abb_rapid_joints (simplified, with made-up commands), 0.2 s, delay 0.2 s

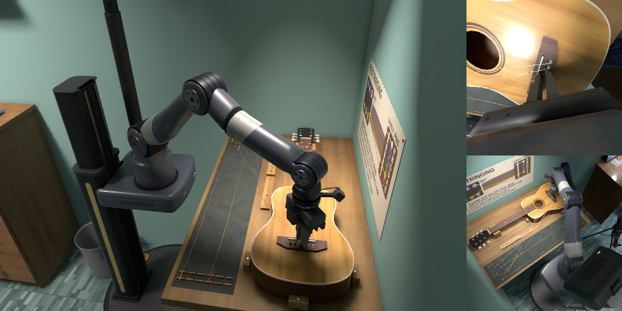R joints 28 57 49 0 75 -63, 594 -280 113, -1 1 -100, 58 -82 -1, 10. Torso joints 527. Base. Camera 568 -975 816, -18 82 -54, 98 19 -4
MoveAbsJ [27.8,56.9,48.8,0.2,74.9,-63.1], v10, fine, tool0;
g_MoveTo 10.3;
Set_torso [527.1];
Set_base [0.0,0.0,0.0];

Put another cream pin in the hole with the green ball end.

MoveAbsJ [27.9,56.1,48.9,0.2,75.5,-65.5], v30, fine, tool0;
